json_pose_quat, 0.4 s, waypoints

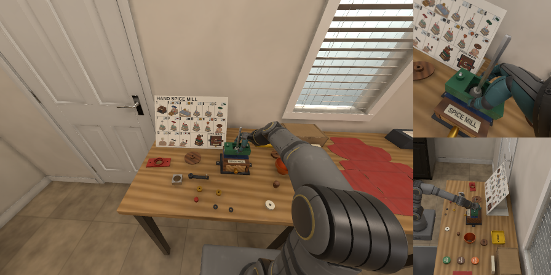R 516 47 126, 0 41 -91, 100 0 0, 50, tips 13 9 105, 20 71 105, 5 71 105. Base. Camera 25 164 571, 78 5 -63, 6 -100 0
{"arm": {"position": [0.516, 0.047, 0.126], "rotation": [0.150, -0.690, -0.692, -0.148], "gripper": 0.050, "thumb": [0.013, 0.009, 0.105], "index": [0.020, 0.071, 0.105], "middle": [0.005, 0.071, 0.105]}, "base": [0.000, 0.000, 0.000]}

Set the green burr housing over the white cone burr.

{"arm": {"position": [0.515, 0.048, 0.113], "rotation": [0.143, -0.693, -0.690, -0.149], "gripper": 0.035, "thumb": [0.016, 0.043, 0.096], "index": [0.019, 0.053, 0.103], "middle": [0.005, 0.054, 0.101]}}
